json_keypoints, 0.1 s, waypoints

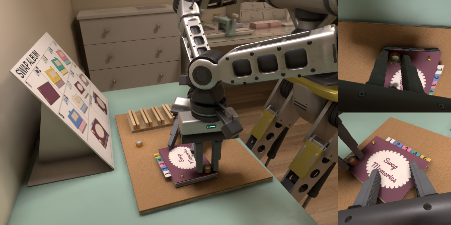R 488 165 41, 57 63 -53, 74 -67 0, 48. L 465 255 44, 1 0 -100, 99 -16 0, 23. Base. Camera 651 676 404, -23 -86 -45, -96 28 -5
{"right": {"points": [420.0, 89.6, 105.0, 463.1, 187.6, 41.0, 513.5, 142.0, 41.1]}, "left": {"points": [464.1, 254.3, 163.5, 485.8, 251.3, 43.6, 443.7, 258.1, 43.4]}, "base": [0.0, 0.0, 0.000]}

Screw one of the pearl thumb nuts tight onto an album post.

{"right": {"points": [420.3, 90.3, 97.5, 460.3, 186.9, 29.5, 511.3, 141.8, 29.6]}, "left": {"points": [465.5, 255.6, 162.8, 485.8, 263.0, 42.8, 446.1, 247.5, 42.8]}}
